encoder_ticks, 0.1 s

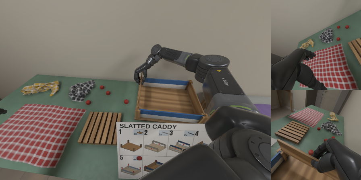R joints 88 48 -98 59 135 -76 -52, 514 -283 186, -34 16 -93, 46 89 -2, 3, tips 14 36 124, 20 54 125, 4 55 124, -12 54 121, -27 52 109. L joints 76 82 -55 123 81 -76 31, 401 338 313, 0 0 -100, -98 17 0, 96, tips 15 12 123, 21 -106 124, 4 -106 125, -13 -107 122, -28 -104 102. Torso joints 394. Base. Head -25 45. Camera 66 -34 628, 64 -30 -71, -42 -91 0
3053,2591,938,2720,3587,1182,1457,3,14,36,124,20,54,125,4,55,124,-12,54,121,-27,52,109,2909,2985,1419,3446,2966,1183,2397,96,15,12,123,21,-106,124,4,-106,125,-13,-107,122,-28,-104,102,394,0,0,2048,1763,2559

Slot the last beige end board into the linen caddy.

3051,2590,939,2720,3587,1184,1456,0,15,50,119,20,43,120,4,52,123,-12,53,120,-27,51,109,2909,2986,1419,3447,2967,1183,2397,96,15,12,123,21,-106,124,4,-106,125,-13,-107,122,-28,-104,102,394,0,0,2048,1763,2559
